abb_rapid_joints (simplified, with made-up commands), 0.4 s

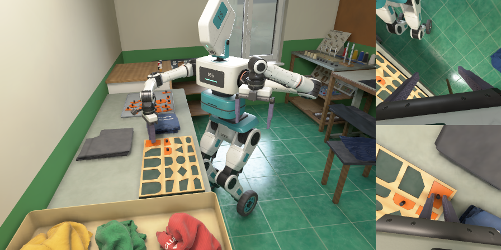R joints 85 12 -84 64 -97 92 65, 558 -61 821, 0 0 -100, -22 -97 0, 27. L joints 161 84 -131 112 -72 115 -129, 321 430 1014, 0 0 -100, -35 94 0, 128. Torso joints 274. Base. Camera 1172 1007 1529, -56 -69 -46, -76 65 -4
T_ROB_R: MoveAbsJ [84.6,11.6,-83.9,63.7,-97.1,92.1,64.7], v10, fine, tool0;
T_ROB_R: g_MoveTo 26.6;
T_ROB_L: MoveAbsJ [161.2,83.8,-130.9,112.3,-71.8,115.2,-129.4], v10, fine, tool0;
T_ROB_L: g_MoveTo 128.0;
Set_torso [274.0];
Set_base [0.0,0.0,0.0];

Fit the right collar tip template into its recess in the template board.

T_ROB_R: MoveAbsJ [88.5,20.4,-81.2,74.9,-93.6,97.6,67.1], v200, fine, tool0;
T_ROB_L: MoveAbsJ [161.2,83.8,-130.9,112.3,-71.8,115.2,-129.3], v10, fine, tool0;
Set_base [-0.3,0.0,0.0];
